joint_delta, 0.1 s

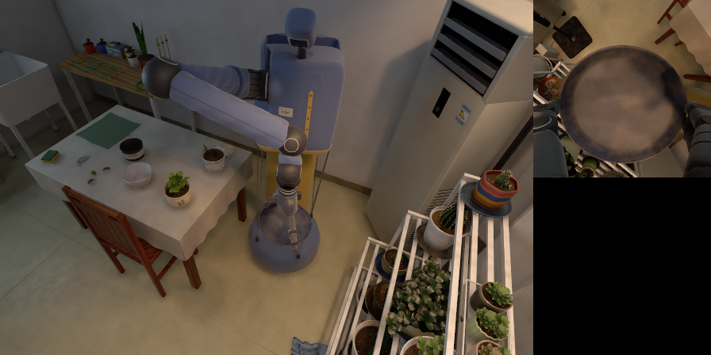R joints 122 22 -112 112 -70 23 -23, 685 -22 1216, 1 0 -100, -94 -35 -1, 152, tips 0 -106 168, 15 103 170, -15 105 169. Torso joints 813. Base. Camera 1353 -35 2140, -69 -6 -72, -10 99 2

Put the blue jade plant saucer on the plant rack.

R500501500501501499501500t500514507i500492504m500487506 B518503574
